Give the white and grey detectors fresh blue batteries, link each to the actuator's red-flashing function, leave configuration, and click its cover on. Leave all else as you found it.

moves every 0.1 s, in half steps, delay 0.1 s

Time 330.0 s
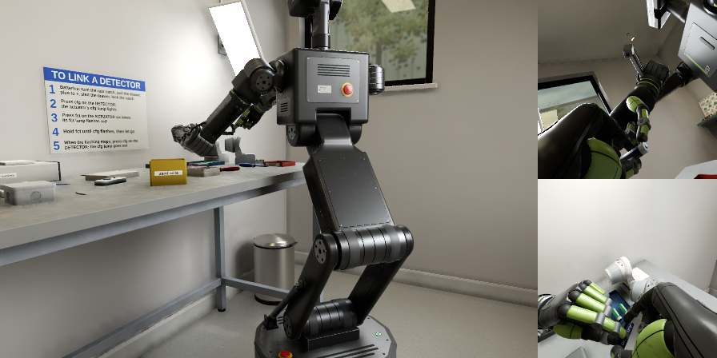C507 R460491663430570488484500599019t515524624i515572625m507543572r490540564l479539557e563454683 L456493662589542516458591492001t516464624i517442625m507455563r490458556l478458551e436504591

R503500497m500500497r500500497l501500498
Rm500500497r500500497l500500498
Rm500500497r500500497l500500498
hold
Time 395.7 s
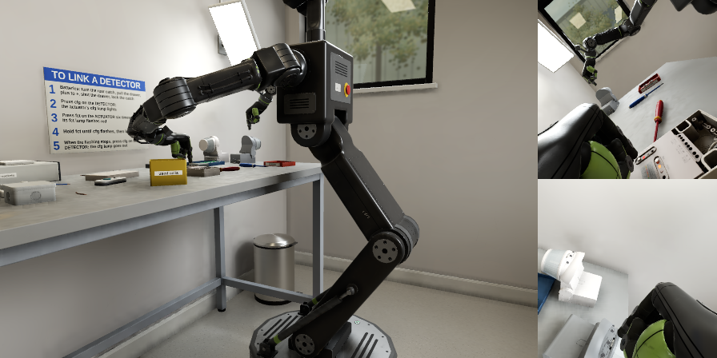C507 R474489722485598487433500575000t521544581i517548625m506543574r490540566l478538560e573456701 L425520589531586541449551431000t521456580i518453624m506456574r490459566l478461560e439475495

L503538497e500512511
L501530499
L501516499i500498501
L501496501
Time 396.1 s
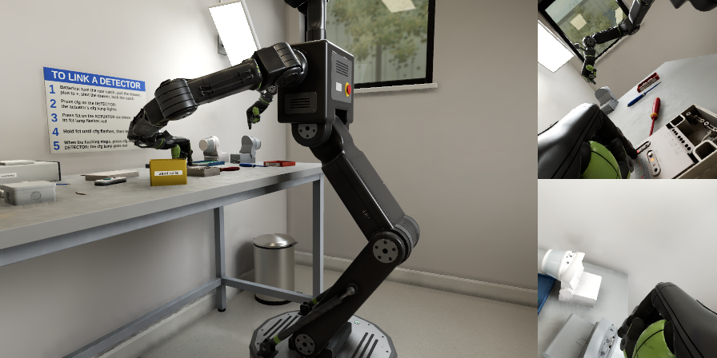C507 R474489722484598487433499575000t521544581i517548625m506543574r490540566l478538560e573456701 L425523588531585542450552431000t521456580i517452624m506456574r490459566l478461560e439476496

L501476501
L503476500
L503490497
L503518497
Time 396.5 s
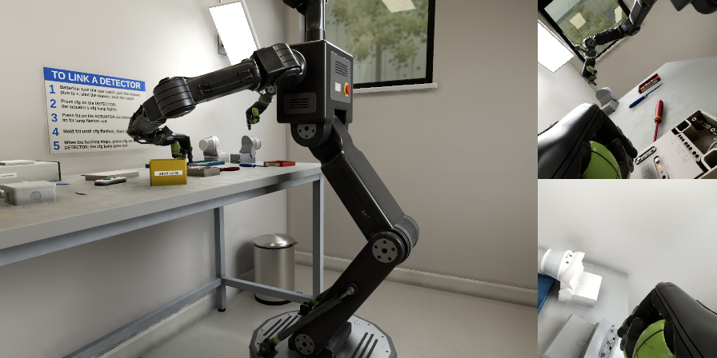C507 R474490722485598486433500575000t521544581i517548625m506543574r490540566l478538560e573456701 L425520589531586541449551431000t521456580i517452625m506456574r490459566l478461560e438475495

L503536497i500501500
L501528499
L500514497
L501494499
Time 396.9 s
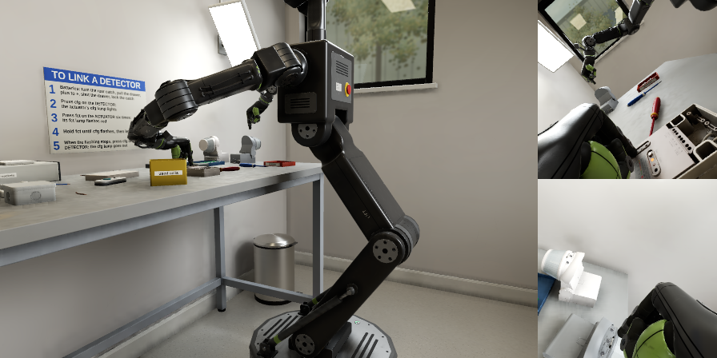C507 R474489722484598487433500575000t521544581i517548625m506543574r490540566l478538560e573456701 L425523589531585542450552431000t521456580i517450625m506456574r490459566l478461560e439477496

L501474499i500503499e496482493
L501476499
L501490499i500499500
L503516497
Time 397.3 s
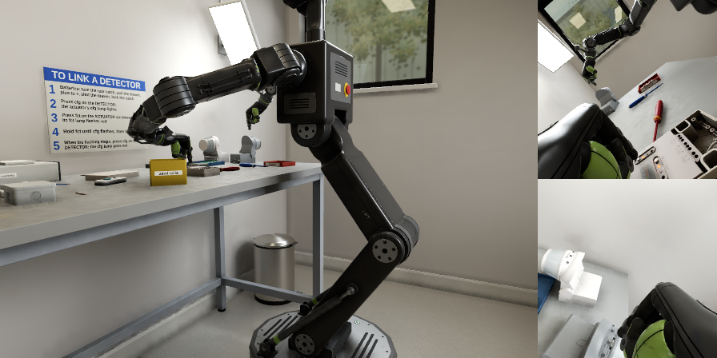C507 R473490722485598486433500575000t521544581i517548625m506543574r490540566l478538560e573456701 L425520589531586541449551431000t521456580i517454624m506456574r490459566l478461560e438474495

L501536499
L501528499
L500516497i499498501
L500496500i499498501
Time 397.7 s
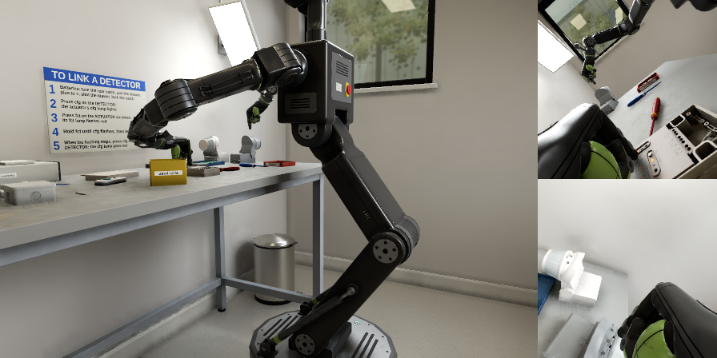C507 R474489722484598487433499575000t521544581i517548625m506543574r490540566l478538560e573456701 L425523588531585542450552431000t521456580i518453624m506456574r490459566l478461560e439476496

L501476501i499498501
L501476501
L503486497
hold
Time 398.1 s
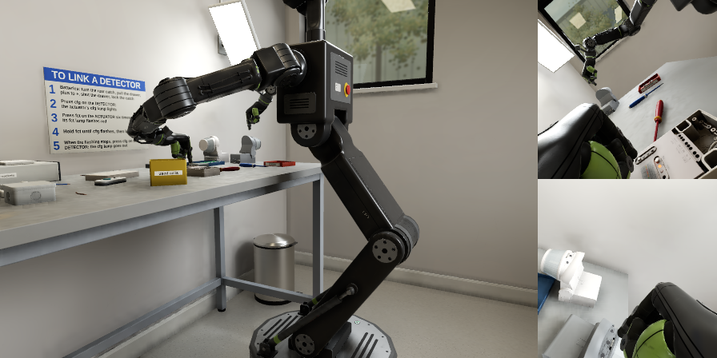C507 R473490722485598486433500575000t521544581i517548625m506543574r490540566l478538560e573456701 L425520589531586541449551431000t521456580i517452624m506456574r490459566l478461560e438475495

Li500499500
hold
Li500499500
hold
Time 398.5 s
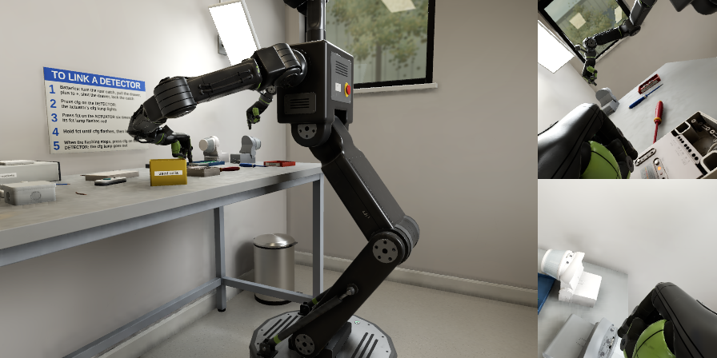C507 R474489722484598487433500575000t521544581i517548625m506543574r490540566l478538560e573456701 L425519589530586541449551431000t521456580i518454624m506456574r490459566l478461560e438475495

Li500498501
L501498499i500498501
hold
hold
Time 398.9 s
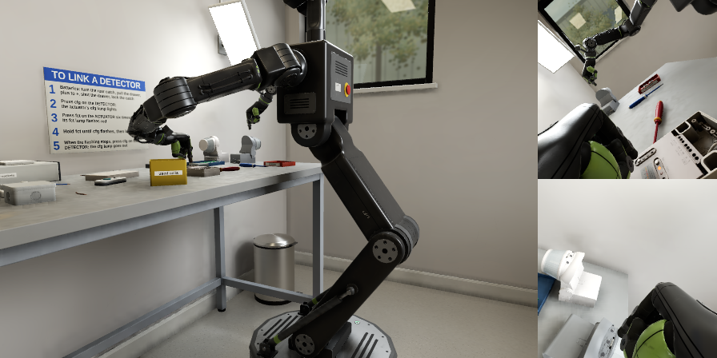C507 R474489722484598487433500575000t521544581i517548625m506543574r490540566l478538560e573456701 L425519589531586541449552431000t521456580i518453624m506456574r490459566l478461560e438475495

L501522499
L501542499500498500500e500514511
L501530499
L500518497
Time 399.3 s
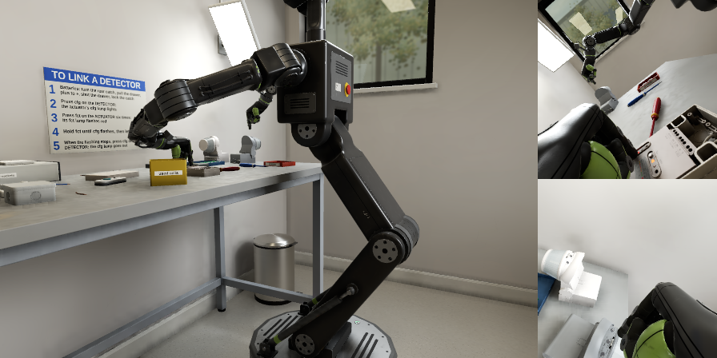C507 R474489722484598487433500575000t521544581i517548625m506543574r490540566l478538560e573456701 L425523589531585543450552431000t521456580i517450625m506456574r490459566l478461560e439476496

Li500502499
hold
Li500503499
Li499500500
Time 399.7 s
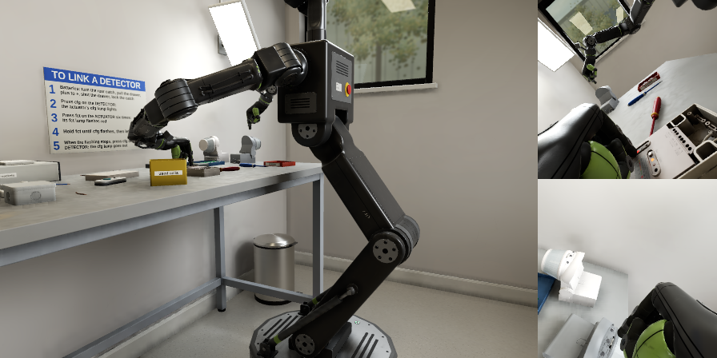C507 R474489722484598487433500575000t521544581i517548625m506543574r490540566l478538560e573456701 L425523589531585543450552431000t521456580i517450625m506456574r490459566l478461560e439476496

hold
Li500504499
Li500502499
Li500503499
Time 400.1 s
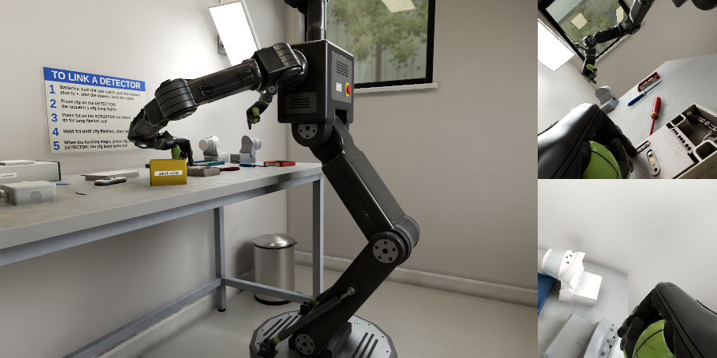C507 R474489722484598487433500575000t521544581i517548625m506543574r490540566l478538560e573456701 L425523589531585543450552431000t521456580i517450625m506456574r490459566l478461560e439476496

Li500505499
hold
Li501505498
Li501505498
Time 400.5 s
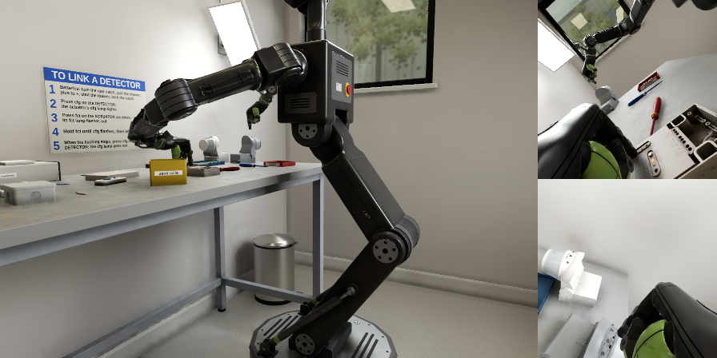C507 R474489722484598487433500575000t521544581i517548625m506543574r490540566l478538560e573456701 L425523589531585543450552431000t521456580i517451625m506456574r490459566l478461560e438476496

hold
Li500504499
hold
L500518494i500503499
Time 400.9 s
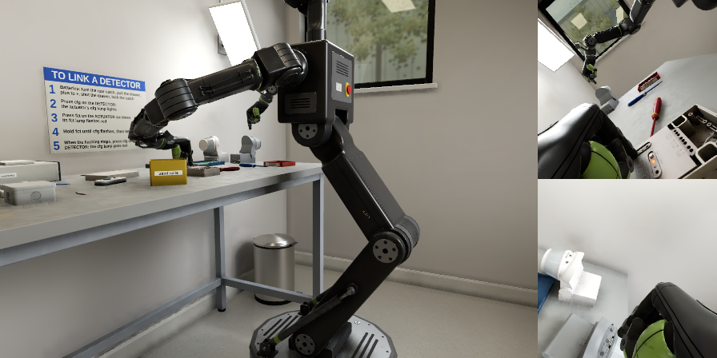C507 R474489722484598487433500575000t521544581i517548625m506543574r490540566l478538560e573456701 L425523589531585543450552431000t521456580i517452625m506456574r490459566l478461560e438476496

hold
hold
Li501505498
hold
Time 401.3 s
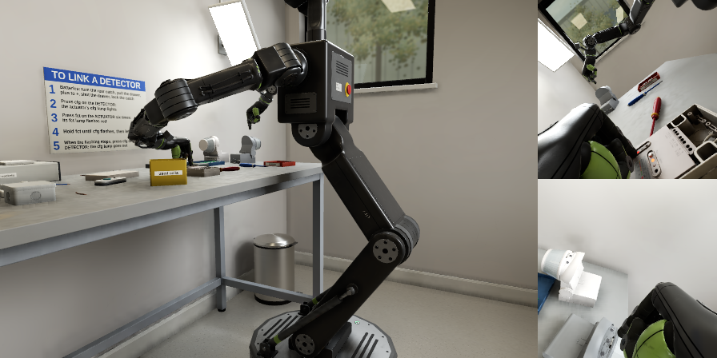C507 R474489722484598487433500575000t521544581i517548625m506543574r490540566l478538560e573456701 L425523589531585543450552431000t521456580i517451625m506456574r490459566l478461560e439476496

Li501506498
hold
hold
hold
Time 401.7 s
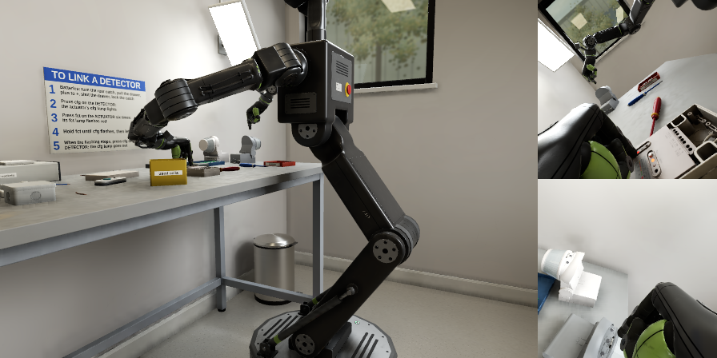C507 R474489722484598487433500575000t521544581i517548625m506543574r490540566l478538560e573456701 L425523589531585543450552431000t521456580i517451625m506456574r490459566l478461560e439476496

Li501506498
L502514496i501507498
L502494496
L500472497
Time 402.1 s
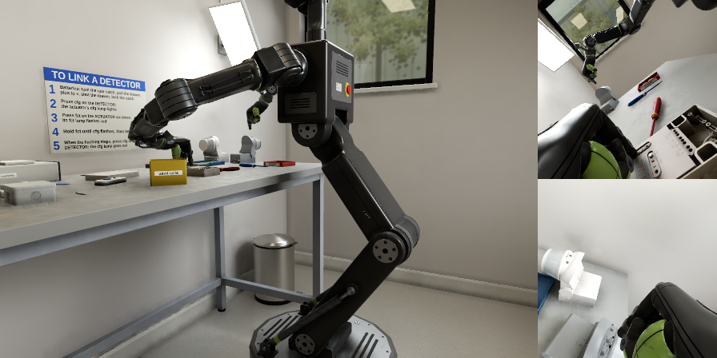C507 R474489722484598487433500575000t521544581i517548625m506543574r490540566l478538560e573456701 L426522589531585542450552431000t521456580i517452625m506456574r490459566l478461560e439476496

L500462503
L503462509i499497501
L504468510i499495502
L504472507
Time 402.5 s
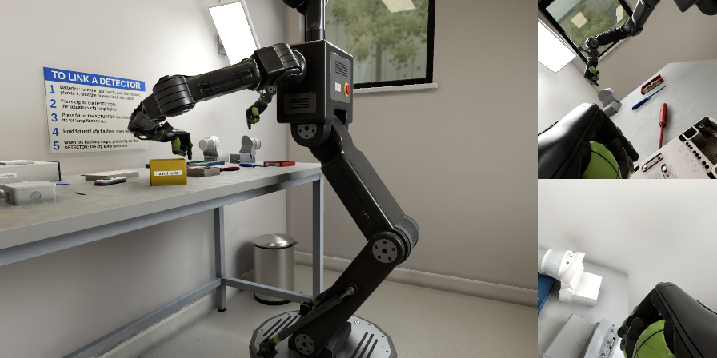C507 R474489722485598487433500575000t521544581i517548625m506543574r490540566l478538560e573456701 L425516590530586542450551430000t521456580i518456623m506456574r490459566l478461560e438474495

L501484504
L500494500
hold
hold
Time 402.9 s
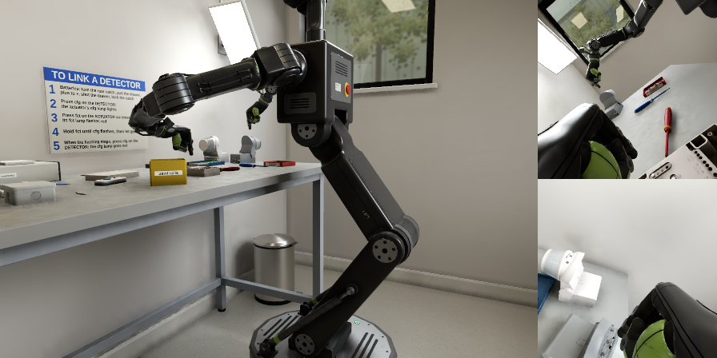C507 R474489722484598487433500575000t521544581i517548625m506543574r490540566l478538560e573456701 L425513591530586542450551430000t521456580i517452625m506456574r490459566l478461560e438473495

hold
hold
hold
hold
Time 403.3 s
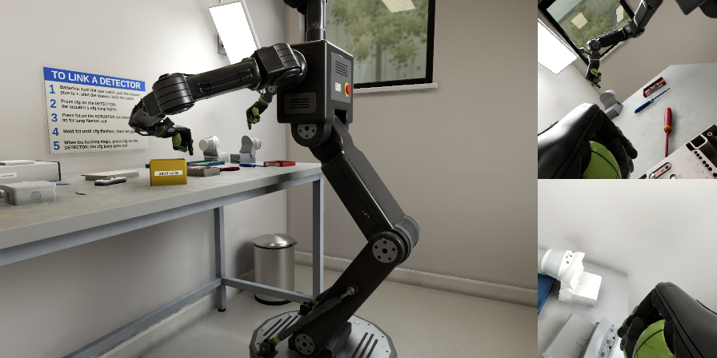C507 R474489722484598487433500575000t521544581i517548625m506543574r490540566l478538560e573456701 L426513591530586542450551430000t521456580i517452625m506456574r490459566l478461560e438473495

hold
hold
hold
hold
